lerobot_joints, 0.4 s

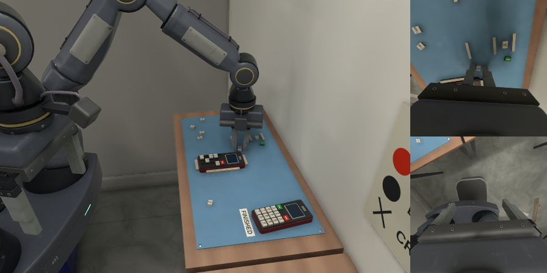R joints -15 -2 21 114 -16 80 41, 285 -120 218, 0 0 -100, 0 -100 0, 110. L joints -3 40 -20 85 -9 53 84, 523 313 15, 0 0 -100, 100 3 0, 18. Torso joints 524. Base. Camera 559 -406 533, -15 81 -56, 99 17 -3
{"right_j1.pos": -15.5, "right_j2.pos": -1.8, "right_j3.pos": 20.8, "right_j4.pos": 114.1, "right_j5.pos": -15.7, "right_j6.pos": 80.1, "right_j7.pos": 40.6, "right_grip.pos": 100, "left_j1.pos": -2.8, "left_j2.pos": 39.6, "left_j3.pos": -20.0, "left_j4.pos": 85.2, "left_j5.pos": -8.8, "left_j6.pos": 53.0, "left_j7.pos": 84.2, "left_grip.pos": 17, "t1.pos": 523.8, "forward.pos": 0.0, "left.pos": 0.0, "turn_left.pos": 0.0}

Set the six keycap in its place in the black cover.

{"right_j1.pos": -15.5, "right_j2.pos": -1.8, "right_j3.pos": 20.8, "right_j4.pos": 114.1, "right_j5.pos": -15.7, "right_j6.pos": 80.1, "right_j7.pos": 40.7, "right_grip.pos": 100, "left_j1.pos": -3.0, "left_j2.pos": 39.3, "left_j3.pos": -20.1, "left_j4.pos": 85.7, "left_j5.pos": -8.9, "left_j6.pos": 52.4, "left_j7.pos": 84.3, "left_grip.pos": 6, "t1.pos": 523.9, "forward.pos": 0.0, "left.pos": 0.0, "turn_left.pos": 0.0}
